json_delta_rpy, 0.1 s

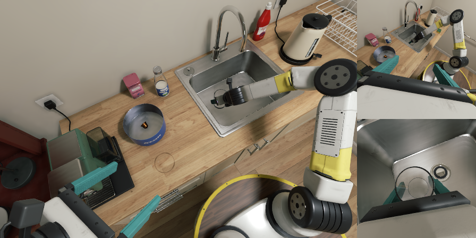R 696 -245 843, 52 -8 -85, -15 -99 0, 77. L 353 271 1369, 33 -68 -66, -89 -45 2, 110. Camera 243 182 1759, 44 -15 -88, -47 -88 -8

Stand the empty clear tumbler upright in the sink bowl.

{"right": {"position": {"x": 0.6, "y": -0.3, "z": -13.9}, "grip": 0.56}}
